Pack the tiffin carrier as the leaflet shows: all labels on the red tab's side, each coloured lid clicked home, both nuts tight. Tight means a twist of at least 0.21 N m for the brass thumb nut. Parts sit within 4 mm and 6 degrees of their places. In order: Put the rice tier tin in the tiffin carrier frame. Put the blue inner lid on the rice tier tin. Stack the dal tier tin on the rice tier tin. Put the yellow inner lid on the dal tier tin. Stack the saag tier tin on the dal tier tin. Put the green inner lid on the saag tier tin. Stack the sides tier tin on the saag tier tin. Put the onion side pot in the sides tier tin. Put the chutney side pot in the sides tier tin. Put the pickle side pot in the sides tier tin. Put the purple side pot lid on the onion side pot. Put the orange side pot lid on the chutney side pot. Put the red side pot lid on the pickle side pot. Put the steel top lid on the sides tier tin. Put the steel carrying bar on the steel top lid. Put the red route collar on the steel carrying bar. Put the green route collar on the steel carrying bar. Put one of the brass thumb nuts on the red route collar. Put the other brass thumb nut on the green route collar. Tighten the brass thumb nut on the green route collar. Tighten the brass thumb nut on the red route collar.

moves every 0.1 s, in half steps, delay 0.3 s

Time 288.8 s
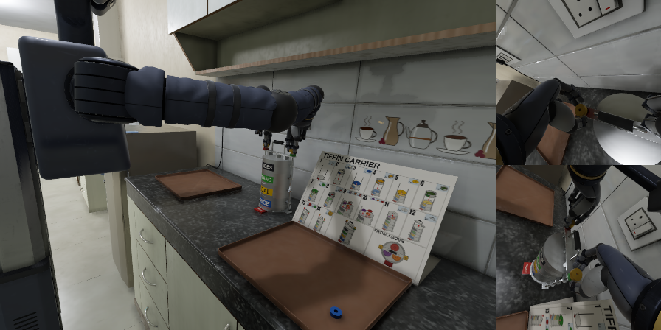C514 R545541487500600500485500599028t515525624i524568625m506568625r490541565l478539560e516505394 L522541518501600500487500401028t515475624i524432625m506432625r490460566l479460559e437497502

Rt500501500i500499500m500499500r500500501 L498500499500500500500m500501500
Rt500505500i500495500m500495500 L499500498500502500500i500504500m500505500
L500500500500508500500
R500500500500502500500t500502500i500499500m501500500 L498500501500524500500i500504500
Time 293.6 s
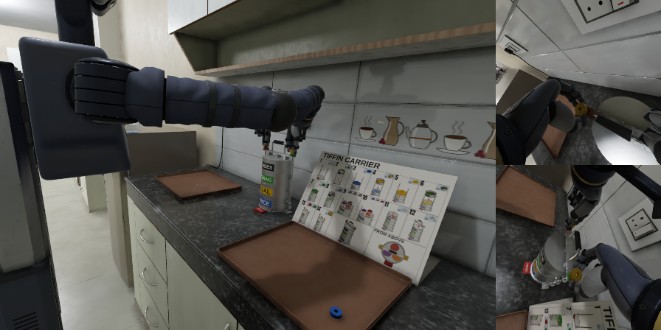C514 R545541487500600500484500599028t515525624i524569625m506568625r490541565l479540558e516504395 L521541518500600500495500400025t516473624i524433625m506435625r490457556l478458551e439496499

hold
Lt501497500
L501500504
hold
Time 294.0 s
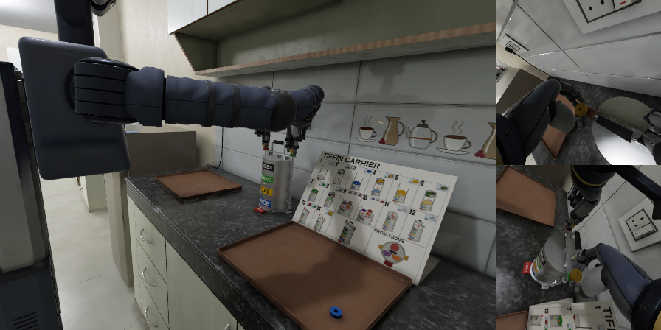C514 R545541487500600500484500599028t515525624i524569625m506568625r490540566l479539560e516504395 L521541518500600500496500400025t516474623i524433625m506435625r490457556l478458551e439496499

Lt501496499
hold
Lt501495499
Rt500505500i500495500m500495500 L501500502500502500500t499501500i499504500m500503500r500503510l501503509
L501500502500508500500t499501501
R501500502500502500500t501500500i500495500 L500500500500520500500
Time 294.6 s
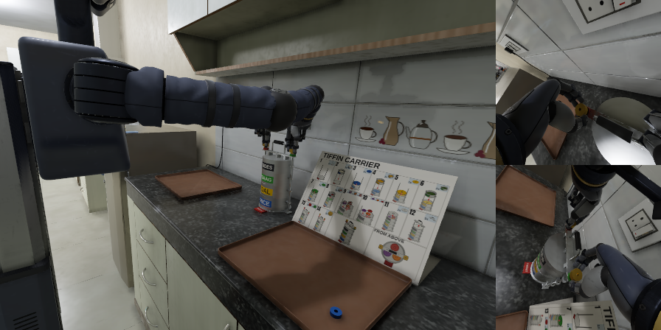C514 R545541487500600500484500599028t515525624i524569625m506568625r490540566l478539560e516504395 L521541518500600500495500400025t516474624i524433625m506435625r490457556l478458551e439496499

R501500502500506500500t501505498i500500499m500500499 L498500499500538500500t500494499i500499500l500500501
R500500500500510500500t501513497i499497499m500497498r500501498l501501498 L498500499500560500500t501489497i500502499m500503498r500500497l500500498
R498500501500512500500t501521494i499494498m500493497r500500497 L498500499500582500500t501492498i500502499m500502499l501500497e441502571
R498498501500516500500i499493498r500500497l501500497 L500500500500598500500t500492499i499505499m500504499
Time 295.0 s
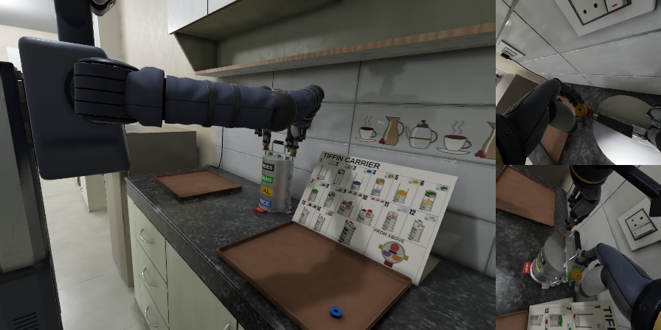C514 R545541487500600500485500599023t515526625i524564625m506564625r490540566l478539560e516504394 L522541518500600500485500401023t515475625i523436625m506437625r490460566l479461559e437496501

R499500502500520500500t501520494i499492498m500491497r500500497l500500498 L498500501498604501500t500491498i499506498m500505498r500500497l501499497
R501500502500532500500r500500497l500500498 L498500501498600501500t500488497i499507498m500506498
R500498500500550500500r500500497l500500498 L500500500498596499500t500487496i499509497m500507497r500500497l500500498
R499500498500566500500t503520494r500500497l501501498 L500500500498588499500t500486496i499510498m500508497r500499497l500500498e480514516
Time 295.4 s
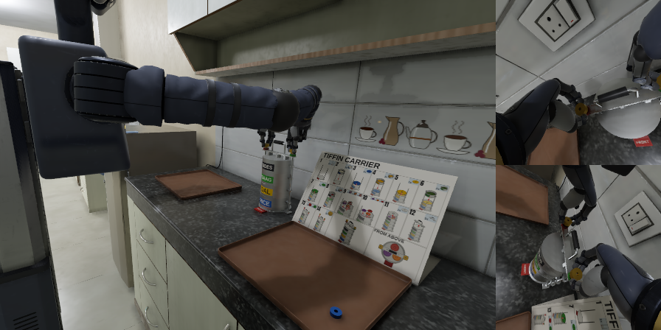C514 R545541487500600500495500600020t515529624i524563625m506564625r490540563l479539557e517504392 L521541518500600501430500429020t516472624i523435625m506437625r490460562l479461557e426497515

R499500498499578498500t502516495i499495498m500493497l500501498 L501500502499574498500t500484495i499511497m500509496l500500498
R499500498500588500500t503517495i499494498m499492497r500501497l500501498 L501500502499562498500r500499498l500499498
R500500500500596500500t503516495l500500498 L501500502498550501500i498510497m500508497r500499498
R498500501500600500500m499490496l500501498 L500500500498542501500l500499499
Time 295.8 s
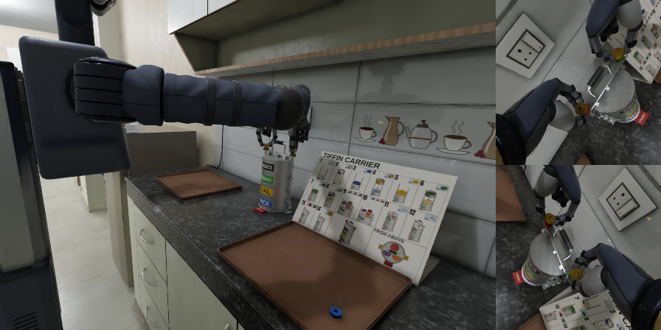C514 R545541487500600500534500594019t514529624i524563625m506564625r490540559l479540554e518503387 L521541518500600500401500488019t516471624i524435625m506438624r490460559l479461553e418501521

R500500500500604500500t502517495i498492498r499501499 L500500500500528500500
R501500502500602500500 L500500500500514500500t499486496i498509497m500507497r499499499l500499499
R501498502498588501500r500502499 L500500500500506500500l500499499
R502498499498568501500t501516495i499493498m500491497 L500500500500504500500r499498499
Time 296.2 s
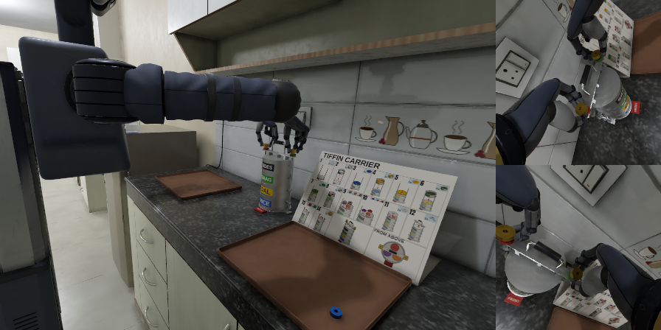C514 R545541487500600500587500550019t515530624i524564625m506565625r490541557l478541552e517499392 L522541518500600500403500523019t516471624i524436625m506438625r490459557l479460552e420504519

R502500499500538500500t501514496i499494498m500492497
Rt501512497i500496499m500494498 Lt500483495i499510497m499508497r500499500
hold
R499500498t502514496m500493497 Lt499483495
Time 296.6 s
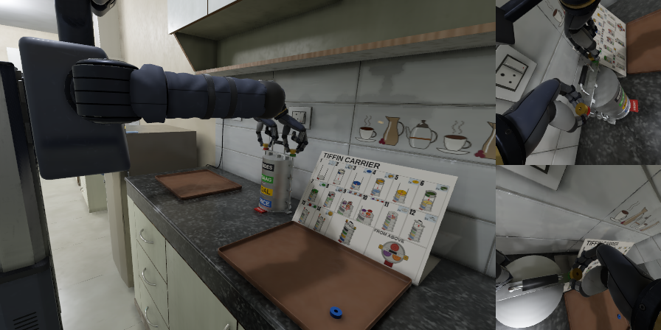C514 R545541487500600500600500494020t515529624i523563625m506564625r490543556l478542551e510498407 L522541518501600500404501528019t516471624i523436625m506438624r490457556l478458551e421504519

Rt502515495i499495498
Rt501513497i499495499m500494498 Lt500487497i499508498m500506498
R500500500500494500500t500505499i500498499m500498499 Lt500495499i499503499m500502499
R500498500500484500500t500499500i500501500m500501500 Lt500501500i500499500m500499500
R499500498500464500500t500498500i500502500m500502500 L500500500501498502500t500502500i500498500m500498500
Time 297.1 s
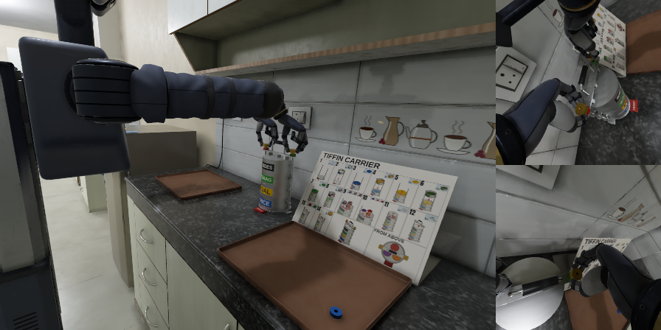C514 R545541487500600500600500492020t515529624i524563625m506564625r490543556l478542551e509498408 L522541518501600500404501528019t516471624i524436625m506439625r490457556l478458551e421504519

R499500498500444500500t500497500i500503500m500503500e529502448 L500500500501496502500t500502500i500497500m500497500
R499500498500422500500 L500500500500494500500m500498500
R499500498500408500500m500501500 L500500500499492498500i500499500
R498500499501400502500i500501500r500500503l500499501e524510431 L498500499500478500500i500501500m500499500
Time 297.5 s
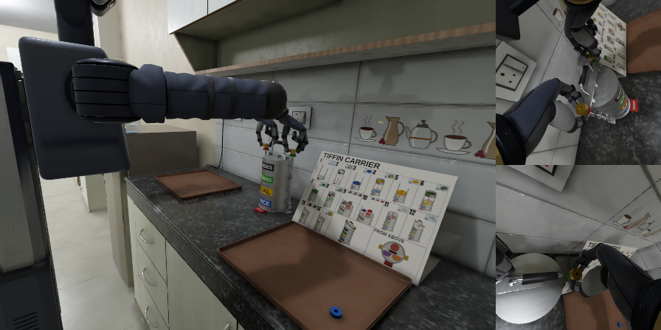C514 R545541487500600500599500511024t515527624i524565625m506566625r490543556l478542551e511499405 L522541518500600500404500527023t516473624i524434625m506437625r490457556l478458551e421504518

R500498500501398502500r500499504l500498505 L499500498500462500500i500501500m500497500r500500503l500501501
R500498500502404501500m500501500r500498507l500499504 L498498501500446500500t499501500i500499500r500502506l501502505e483484513
R501498502502410501500 L498498501500436500500i500499500r500504505
R501498502502416499500r499501503l500500502 L499500498500424500500r500502505
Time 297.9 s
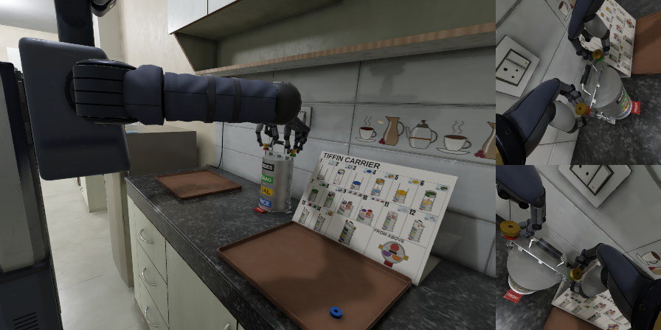C514 R545542487500600499571501571028t515525624i524567625m506568625r490543557l478541552e517500391 L522542518500600500401500515025t516474624i524433625m506435625r490457556l478458551e420504520

R501500502502424499500r500500502 L499502498500412500500r500501504l500500502
R501500502502444501500i499501500r500500502 L501498498500404500500m501500500r500499503l500500502
R500502500501466502500r500499502l501500502 L501498498500400500500r500500502
R500500500500480500500 L501498498500398500500l500500502
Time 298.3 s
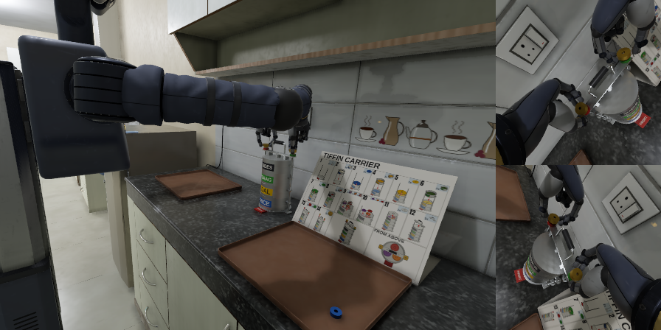C514 R545541487501600500514500599028t515525624i524568625m506568625r490542563l478540556e518503388 L521542518500600500406500465028t515475624i524432625m506432625r490460563l479461556e418500521

R500498500500486500500 L501498498500398500500r500500501
R500498500500488500500l500499501 L501500498501412502500
R500500500499490498500 L500500500501430502500l501500501
R500500500 L500500500501456502500
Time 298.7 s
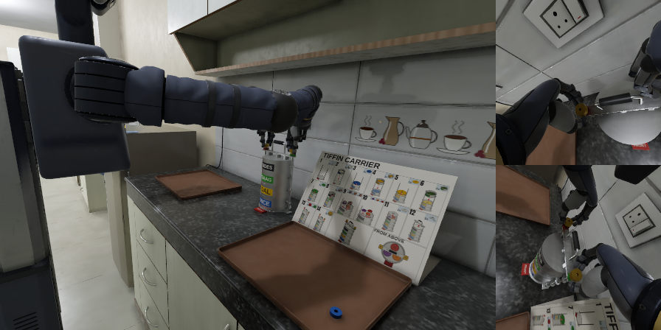C514 R545541487500600500490500599029t515525624i523569625m506569625r490541565l479540558e516505393 L521541518501600500453500412028t515475624i524432625m507432625r490460565l478461558e428498513

R500500500500498500500
R498498501 L498500501500496500500
hold
hold
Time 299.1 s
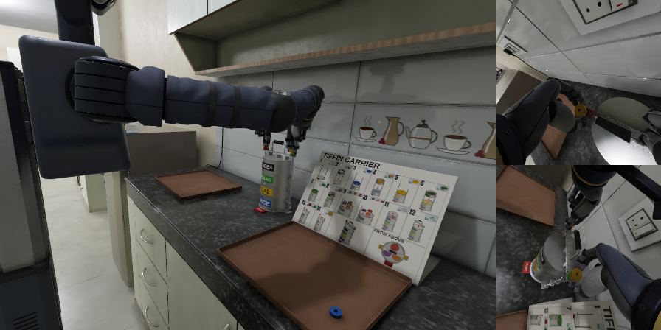C514 R545542487500600500484500599029t515525624i523569625m506569625r490541566l478539559e516505395 L522541518500600500495500400028t515475624i524432625m507432625r490459566l479461559e439497499

hold
Lt500499500
L498500499
R500500500 Lt500498500
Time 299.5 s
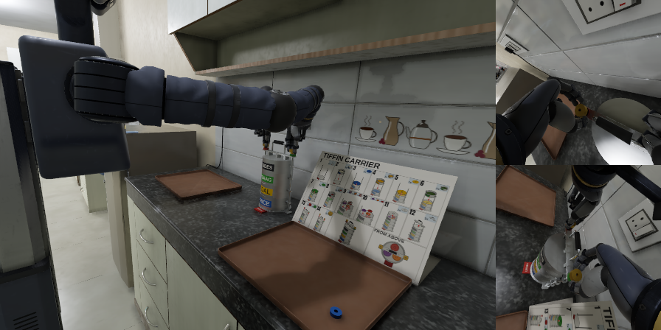C514 R545541487500600500484500599029t515525624i523569625m506569625r490541566l478539559e516505395 L522541518500600500496500400029t515476624i524432625m507432625r490459566l479461559e439497498

Lt500499500
hold
hold
Rt500505500i500496500m500496500 L500500500500506500500i500504500m500504500
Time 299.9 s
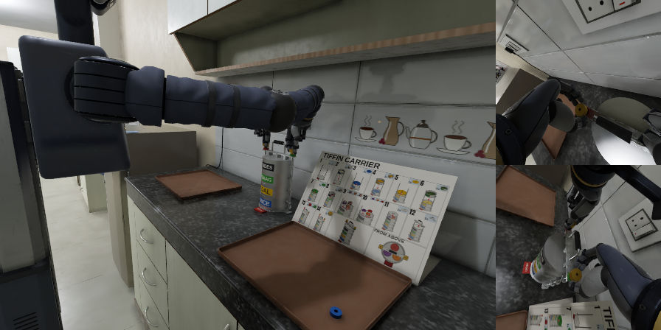C514 R545541487500600500484500599029t515525624i523569625m506569625r490541566l478539559e516505395 L521541518500600500496500400028t515475624i524432625m507432625r490459566l479461559e439497498

R500500500500502500500 L500500500500514500500
R498500501500504500500t500505500m500496500e501500498 L498500501500532500500i500504500m500504500e475494536
R498500501500508500500t500502499i500501500m500501500e504496493 L498500499500550500500t500496499i499500500m499500500
R498500501500512500500t501509498i500498500m500498499r500500499l501500499e506498490 L498500499500574500500t501489498i499503499m499503499r500500498l500500499
R498500501500514500500t502516495i499494498m500494497r500500497l501500497 L498500499498594501500t501485496i499505498m500505498r500500497l500500497
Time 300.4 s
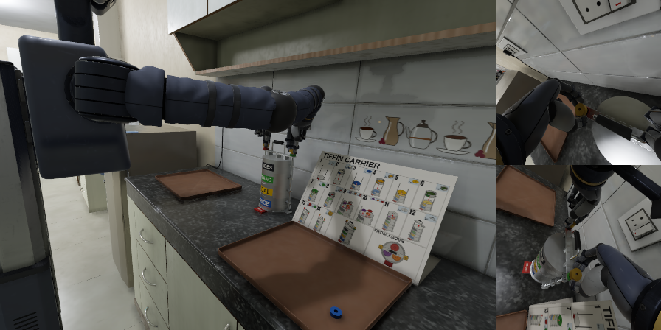C514 R545541487500600500484500599024t515527625i523566625m506566625r490541566l478539559e516505395 L522541518500600500491500400025t515475624i524435625m507435625r490459566l479461559e438497500

R498498501500518500500t502520494i499491498m500492497 L498498501498602501500i499507498m500506498e434510567
R499500502500526500500r500500497l501500497 L498498501498602499500t500486496i499508498m500507497r500500497l501500497
R498498501500542500500t503519494m500492498r500500497l501501498 L498498501499598498500t500485496i499509498m500508497r500500497
R498498499500558500500l501501498 L500498500499592498500t500484495i499510497l501499498e473508522
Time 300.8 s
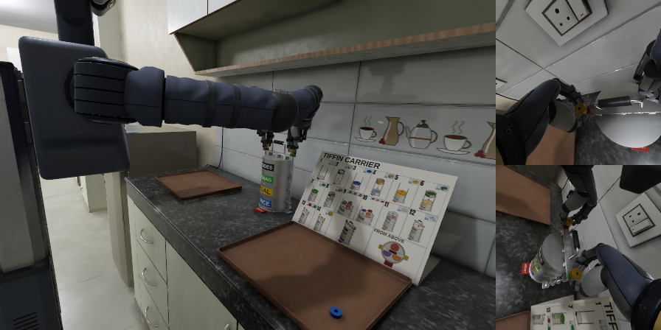C514 R545542487500600500492500600021t514529624i523565625m506565624r490540564l479539558e516504393 L521542518499600500443500418021t516471624i524435625m506436625r490459564l479461558e427498513

R498500499500574500500r500500497l500500498 L501498502499580498500r500500497l500500498
R498500499500584500500l500500498 L501498502498568499500l500500498
R496500501500592500500 L501498502498556499500
R496500501498600499500t503517495r500501498l500501498 L500498500500546500500r500499498l500499498
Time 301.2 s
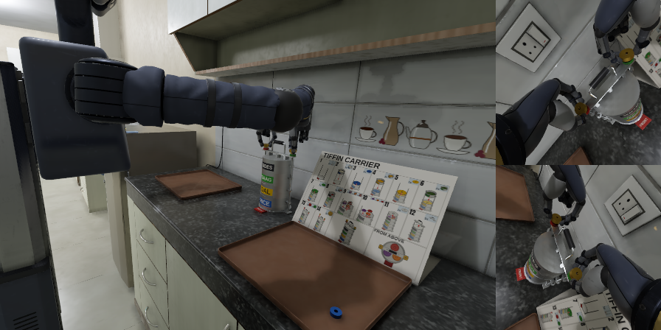C514 R545542487500600500521500598019t514530624i523564625m506564625r490540561l479540555e518504388 L521542518499600501403500475019t515470624i524435625m506436625r490460561l479460555e418501521

R497500503498604499500t503516495m499493497 L500498500500532500500t500487496i498507498m500507497r500499498
R499500502499604498500r500501498 L500498500500518500500t500490497i498506498m500505498r500499498
R499498502499594498500r499501499l500501499 L500498500500510500500l500499499
R501498502498576501500i499493498 L500498500500506500500r500499499
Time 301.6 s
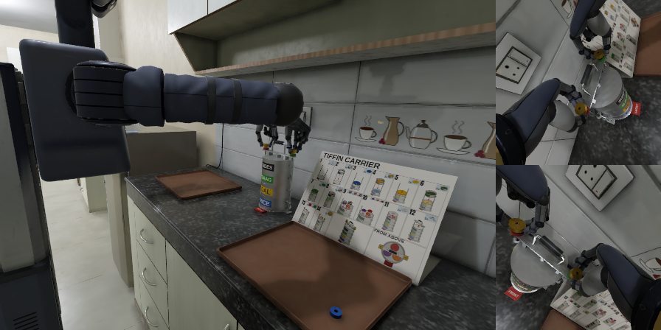C514 R545542486499600500577500564019t514530624i524565625m506564625r490540558l479540552e517500390 L521542518500600500402500518019t515470624i524436625m506436625r490460559l479460553e420503520

R501498502498550501500
R500498500498524499500t504516495r500501499
Lr499499499
hold
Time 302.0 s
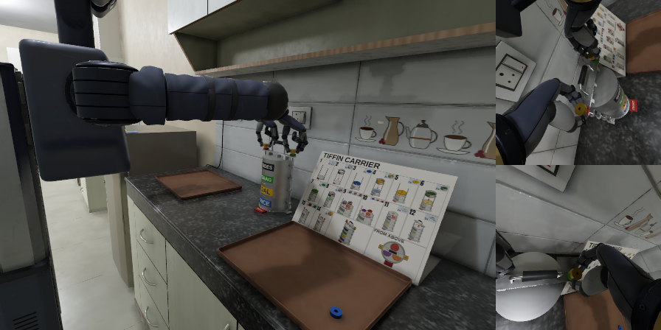C514 R545542487500600501600500503020t514530624i523564625m505564625r490542557l478541551e511499405 L521542518500600500404500528020t515471624i523435625m506436625r490459557l478459551e421504519

hold
hold
hold
L500496500
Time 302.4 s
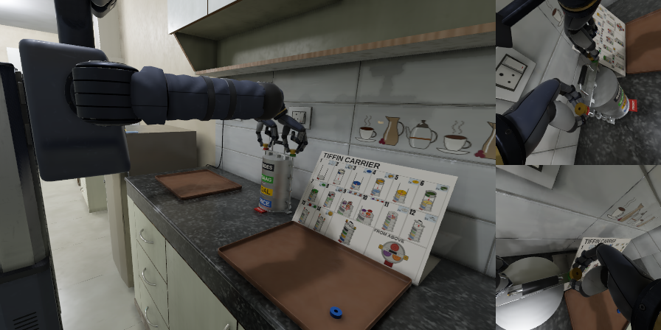C514 R545542487500600500600500492020t515530624i523565625m505564625r490542556l478541551e509499408 L521542518500600500404500528020t515471624i523435625m506436625r490457556l478458551e421504519

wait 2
R500498500500492500500t502509498i499496499m500497499 Lt500494499i500503499m500502499
R500498500500482500500t500501500i500499500m500499500 Lt500499500i500500501m500501500
R500500500501462502500t500498500i500501500m500502500 L500496500500498500500t500501500i500499500m500498500
R500500500501440502500t500498500i500503500m500503500 L500498500500496500500t500502500i500498500m500498500
R499500498500420500500t500498500 L500500500500494500500
R499500496500406500500e530508429 L498500501500490500500
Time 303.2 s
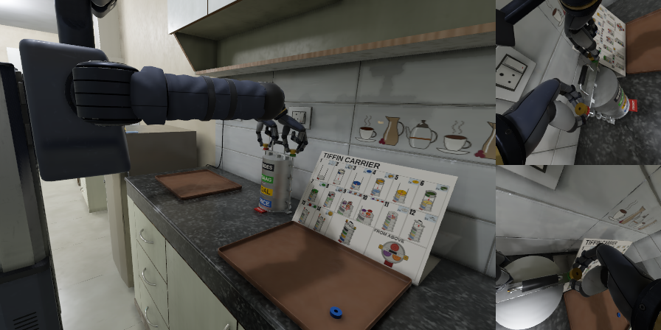C514 R545541487501600500600499498021t515529624i523565625m505564625r490542556l478541551e510499407 L522541518500600500404500528022t516472624i524435625m506436625r490457556l478458551e421504519

R499500496501400502500 L498500499500476500500i500501500
R499500498501400502500r500499502l500499501 L498500499500460500500i499500500m500499500r500501502l500501502
R500500500500404500500t500499500m501501500r500499504l500499503 L498500501500446500500r500502503l501502502
R502498501502410499500 L498500501500436500500i500499500m500498500r501503503l501502503
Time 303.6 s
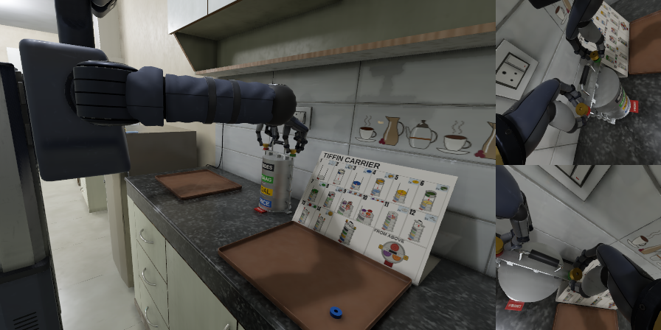C514 R545542487500600499586500550026t515526624i523568625m505567625r490542556l478541551e516501394 L522541518500600500403500523025t516474624i524433625m506434625r490457556l478458551e421504519

R502500501502418501500 L498500499500424500500t500501500r500502503l501502503
R501500502502426501500r500500502l500500502 L499500498500410500500r500500502l500500505
R500500500500446500500 L501500498500402500500r500499504
R500500500500468500500r500500502 L501500498500400500500r500499504
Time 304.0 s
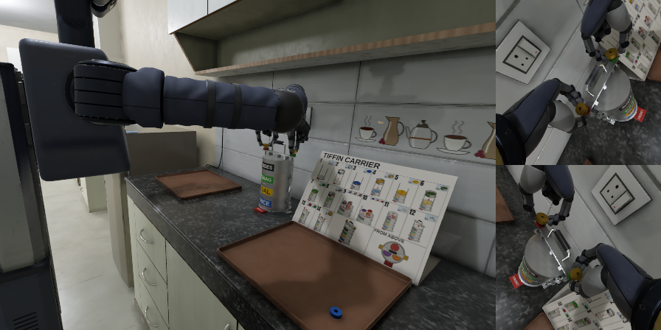C514 R545541487500600499533501594027t515526624i523568625m506568625r490541559l478540553e518505388 L521541518500600500401500486026t516474624i523433625m506433625r490460559l479460553e418501521

R500500500500482500500r500500502l500500502 L502500499500398500500
R499500498500486500500r500500502 L502500499501400502500r500500502l501500501
R499498498500488500500r500500502 L501500498501414502500
R500500500500490500500m500501500r500500502l501500502 L501500498501432502500r500500501
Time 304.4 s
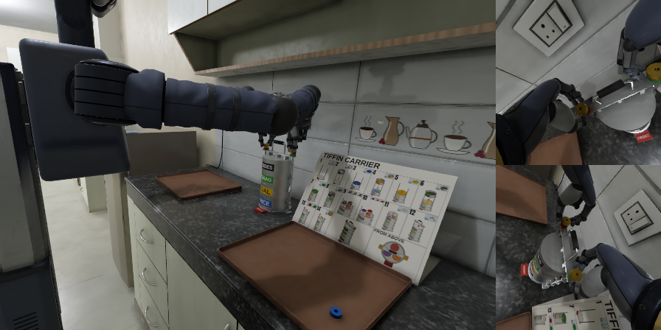C514 R545541487500600500494500600028t515525624i523568625m506568625r490541561l478540555e516506393 L521541518500600500432500427027t515474624i524432625m506432625r490460563l478460558e424498516

L500500500501458502500
Rr500500501 Lr500500501l500501501
Rr500499501l500499501 L496500501500496500500
hold
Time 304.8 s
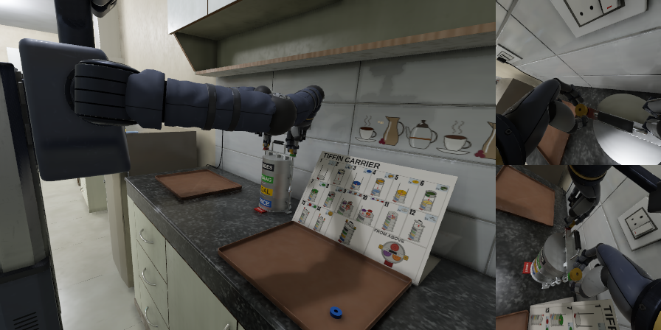C514 R545542487500600500485500599028t515525624i523568625m506568625r490541564l478540557e515506395 L522541518500600500488500401028t515475624i524432625m506432625r490460565l479460559e437497501

Rr500499501
Rl501500501 Lt499500500
hold
hold
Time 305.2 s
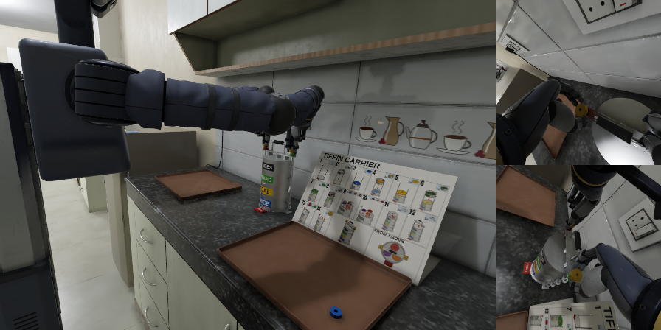C514 R545541487500600500484500599028t515525624i523568625m506569625r490540565l478539559e515506395 L521541518500600500496500400028t516475624i524432625m506432625r490460566l479461560e439497498

hold
L500502500
hold
L499500498
hold
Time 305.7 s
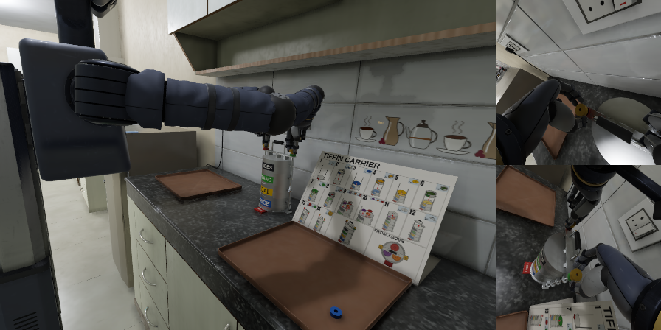C514 R545542487500600500484500599028t515525624i523568625m506569625r490540566l479539560e515506395 L521541518500600500496500400028t515475624i524432625m506432625r490460566l479461560e439497498

Rt500505500i501495500m500496500 L500498500500502500500t500495500i500505500m500504500
L500500500500508500500
R500500500500502500500t500505500m500496500 L499500498500520500500t500499500m500504500e484492523
R500500500500506500500t501503499i499499499m500500499e504492491 L498500501500536500500t501497500i500501500m500500499
R500500500499508498500t501511497i499495498m500497498r500500498l500500498e505490488 L498500501500558500500t501490497i499505498m500503498r500500498l500499498
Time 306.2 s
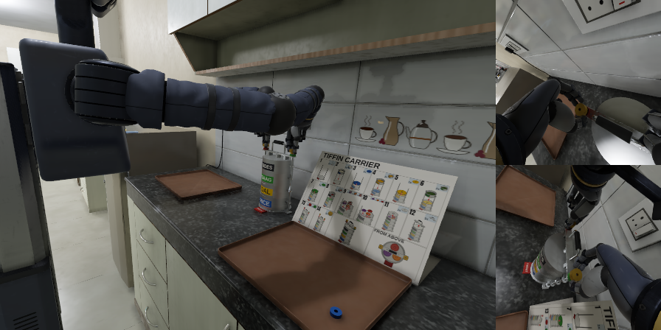C514 R545542487500600500484500599027t515526624i523567626m506568625r490540566l479539560e515506395 L522541518500600500495500400026t515474624i524433625m506433625r490460566l479461560e439497498

R500498500499512498500t502518494i498492497m500493497r500500497 L498500499498580501500t501482494i499508497m500506497r500500497l501500497
R498500501500516500500t502519494i498490497m500493498r500500497l500500497 L498500499498596501500t501481494i499508497m500507498r500500497l501500497
R498500501500520500500i498489497m499493498r500500497 L498500501499604498500i499509498m500509498r500500497l501499497
R498500501500530500500t503517495i499490497m499494498r500500497l501501498 L498500501499602498500t500483495r500500497l501500497
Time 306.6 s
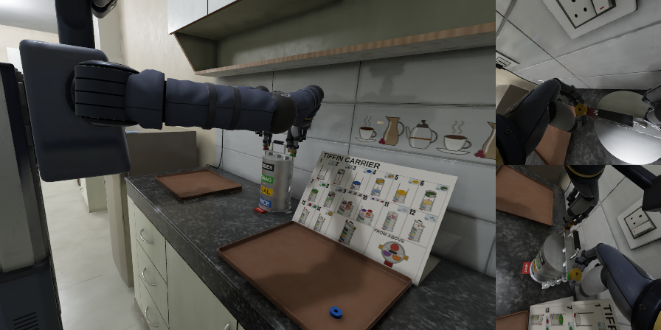C514 R545541487500600500488500599022t515528624i524565625m506565624r490540566l479539559e516505394 L522541518500600500469500405022t516472624i524436625m506435624r490460565l479461559e433496506

R499500498500548500500t503512497i499493498m500496499r500500497l501501498 L498500501500596500500t499483495m500509497r500500497l500500498
R499500498500562500500t503514496i499493498r500500497l501501498 L501500502498590501500i498509497r500500497l500500498e478510517
R499500498500576500500t503513497l500500498 L501500502498578499500
R498500499500586500500t503516496i499491498m500494498r500501497l500500498e500488500 L501500502499564498500t499485495i499508497m500508497r500499498l500499498
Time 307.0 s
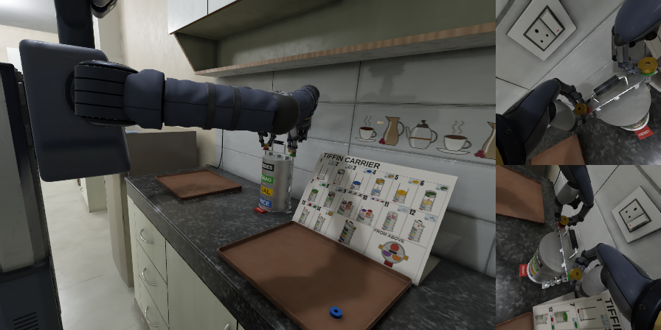C514 R545542487500600500504500600019t514530624i524564625m506564624r490540562l479540556e517505390 L521541518500600500414500449019t517470624i524436625m506435625r490460561l479460555e421500519

R498500499500596500500t504517495i498490497m499493497l500500498 L501500502499552498500t498486496i499506498m500506498r500499498
R498500501500602500500i498489497m499492497l500501498 L501500502500542500500
R499500502500604500500t504515495m499493497r500501499 L502500501498528501500t498484495i499507498m499507497r499499499l500499499
R501500502498604501500t503515495l500501499 L501500502498516501500r499499499
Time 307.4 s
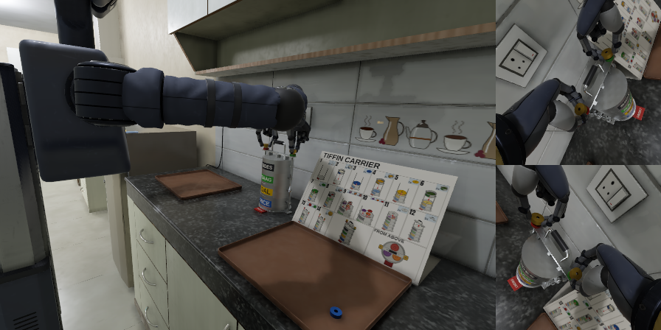C514 R545541486500600500554500584020t514530624i524565625m507564625r490540559l479540553e518503387 L521541518500600500400500504019t516470624i524437625m506436625r491460558l479460553e418502521

R501500502498590501500 L501500502500508500500l500499499
R501500502498570501500i499490497m500495498r499501499 L502500501500504500500
R500498500500542500500e480492539 L502498501500502500500r500498499
hold
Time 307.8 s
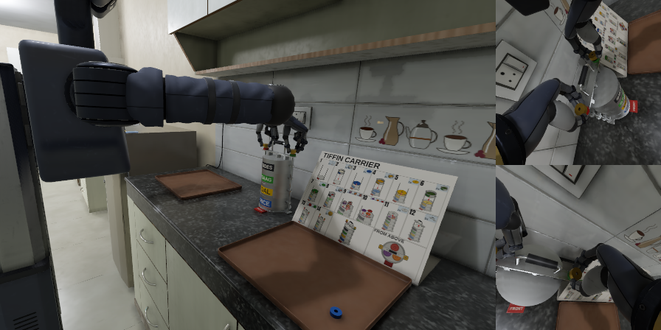C514 R545541487500600500597500525019t514530624i524565625m505563624r490541557l478542552e514501399 L521541518500600500403500526019t516471624i524437625m506436624r490459557l478459552e421504519

Rt504514496i498492498r500501499
Rt504511497i498493498m501497499
Rt503509497i499494498m501498499 Lt498486495i499505498m500506498
R500500500498494501500t501504499i500497499m500499500 Lt499494498i499502499m500502499
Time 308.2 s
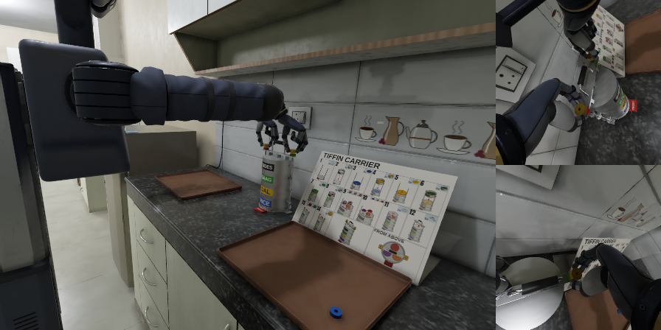C514 R545541487500600501600500492019t513530624i524564625m505563624r490542556l478542551e510500408 L521541518500600500404500529019t516471624i524437625m506436624r490457556l478458551e421504518

R500500500498486501500t499500500i501500500m499500500r500499500 L501500502500498500500t500501500i500499500m500499500
R500500500500466500500t499499500i500502500m499502500 L501498502500496500500t500502500i500498500m500498500
R500500500501446502500t499498500i500503500m500503500 Lt500502500i500497500m500497500
R499500498501424502500e532504435 L502500499500494500500
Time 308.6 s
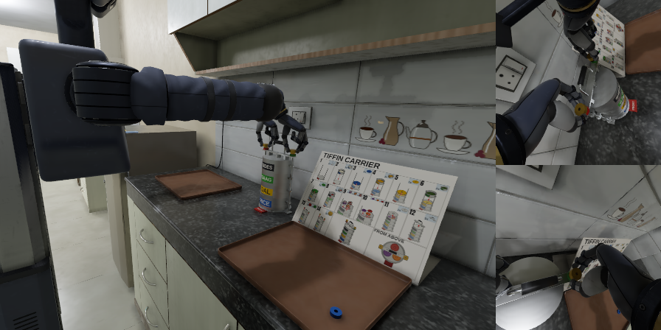C514 R545541487500600500600500494020t514529624i524564625m506564624r490543556l478542551e510500408 L522542518500600500404500529020t516471624i524437625m506436624r490457556l478458551e421504519

R499500498501408502500 L501500498500492500500i500499500m499500500
R499500496502402499500 L499500498500478500500m500501500
R499500498502400501500m500499500 L498500499500462500500
R500500500501402502500t501499500i499500500m500500501r500499502l500498504e509512464 L498500501500448500500
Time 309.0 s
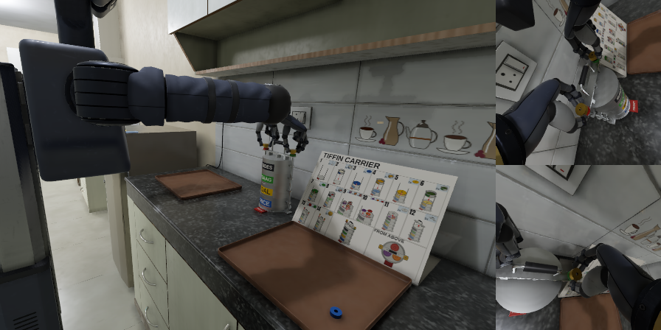C514 R545541487500600499595501531026t514527624i525567625m506567624r490542556l478542551e514501399 L522541518500600500403500526026t516474624i524434625m506433624r490457556l478458551e421504519

R500500500500408500500r500501504 L498500501500438500500i500499500r500501501l500501501
R501500502502416499500r500501504 L498500499500424500500m500499500r500501502
R501500502502422501500r500500503l501500502 L498500499500410500500l500501501
R501500502502440501500m500501500r500498503 L501500498500402500500i500499501m501498501r500502506l501501505e539488470
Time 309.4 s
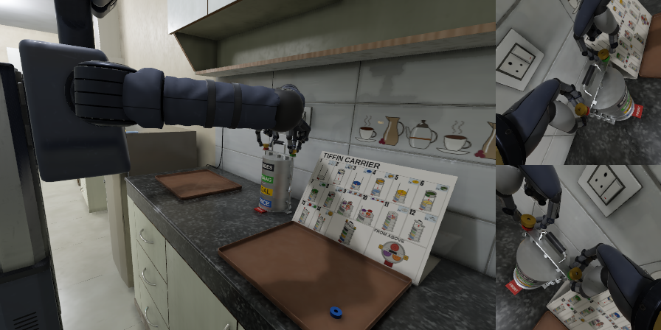C514 R545541486500600499551501586026t514526624i525568625m506567625r490541556l478541552e518504388 L522541518500600500400500501025t516474624i524434625m506434624r490457556l478458551e418503521

R500502500500464500500r500498503l501499502 L503498497500398500500r500500504l501501504
R500500500500480500500m501501500r500499503l500499503 L501500498500398500500t499500500r500500504
R499498498500486500500 L501500498501398502500r500500502l500500502
R499500498500488500500r500500502 L499500498501410502500r500500502e567484421
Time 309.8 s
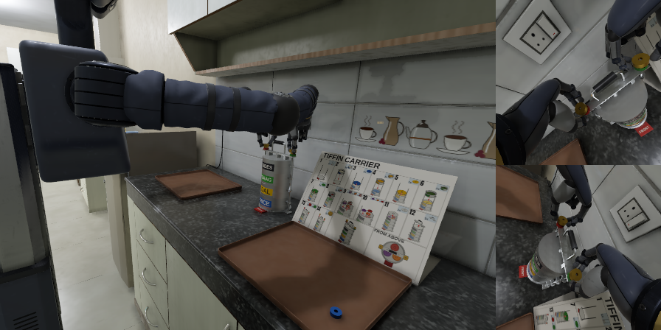C514 R545541487500600500499500600027t514526624i524568625m506567625r490541561l479540556e517506392 L521541518500600500418500442027t516474624i524433625m506433625r490458559l478460553e421499519

R500500500500490500500r500500502l500500501 L499500498501428502500r500500502l500500502
L501498502501456502500l500500502
Lr500501501
L498500501500496500500r500501501
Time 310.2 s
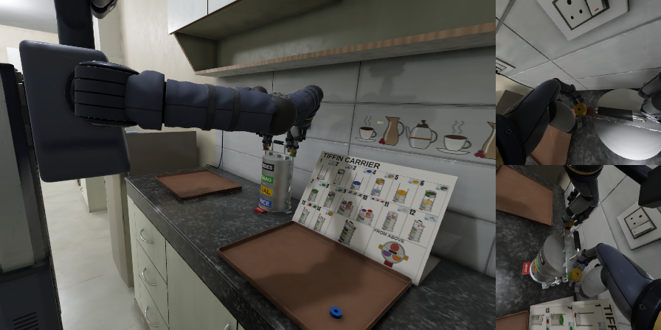C514 R545541487500600500486500599028t514526624i524568625m507568625r490540564l478539559e516506394 L522542518501600500476500403028t515474624i524432626m507432625r490459563l478460557e435497505

Lr500501501l501500501
hold
Rt501501500i500498500m500498500 L500498500t500499500i499503500m500502500r500500501
Rt501505500i500495500m500495500 L500498500500506500500t500496500i499505500m500505500
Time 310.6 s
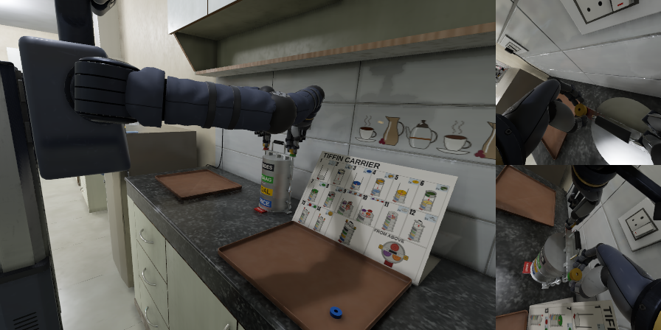C514 R545542487500600500484500599028t514526624i524568625m507568625r490540566l478539559e516505395 L522541518500600500496500400027t515474624i524432626m507432625r490459565l478460559e439497498

Ri500495500 L500500500500512500500
R500500500500504500500t500502500i500499500m500499500 L498500501500526500500t500496500
R500500500500506500500t501507498i499497499m499496498r500500499l501500499 L499500498500544500500t500495499i500504499m500502499
R500500500500510500500t501515496i499494498m499493497r500500497l501500497 L499500498500568500500t501488496i499508497m499505497r500500497l500500497
